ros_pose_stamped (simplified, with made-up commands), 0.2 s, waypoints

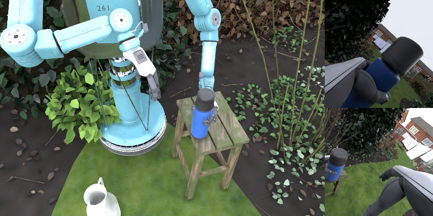R 428 45 920, 0 0 -100, 94 35 0, 96, tips 15 -12 123, 21 106 124, 4 106 125. L 447 253 704, 53 -85 -6, -85 -53 0, 51, tips 16 -14 124, 21 -81 125, 4 -80 125. Camera 1009 -63 1491, -63 17 -76, 27 96 0
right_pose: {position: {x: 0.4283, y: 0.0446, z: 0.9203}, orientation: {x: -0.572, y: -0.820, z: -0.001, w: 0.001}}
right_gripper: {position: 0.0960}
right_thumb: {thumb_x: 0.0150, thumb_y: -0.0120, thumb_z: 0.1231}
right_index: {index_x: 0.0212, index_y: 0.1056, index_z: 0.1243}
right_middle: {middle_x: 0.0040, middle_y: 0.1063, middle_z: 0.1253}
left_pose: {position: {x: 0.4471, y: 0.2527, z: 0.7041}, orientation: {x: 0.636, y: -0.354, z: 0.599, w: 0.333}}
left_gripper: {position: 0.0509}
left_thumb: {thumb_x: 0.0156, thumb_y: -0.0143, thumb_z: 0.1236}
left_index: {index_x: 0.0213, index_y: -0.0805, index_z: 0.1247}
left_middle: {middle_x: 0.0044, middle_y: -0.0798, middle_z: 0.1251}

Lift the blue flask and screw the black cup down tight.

right_pose: {position: {x: 0.4283, y: 0.0456, z: 0.9202}, orientation: {x: -0.358, y: -0.934, z: 0.000, w: 0.000}}
left_pose: {position: {x: 0.4487, y: 0.2211, z: 0.7241}, orientation: {x: 0.636, y: -0.354, z: 0.599, w: 0.333}}
left_gripper: {position: 0.0367}
left_thumb: {thumb_x: 0.0175, thumb_y: -0.0404, thumb_z: 0.1191}
left_index: {index_x: 0.0210, index_y: -0.0613, index_z: 0.1220}
left_middle: {middle_x: 0.0044, middle_y: -0.0683, middle_z: 0.1222}
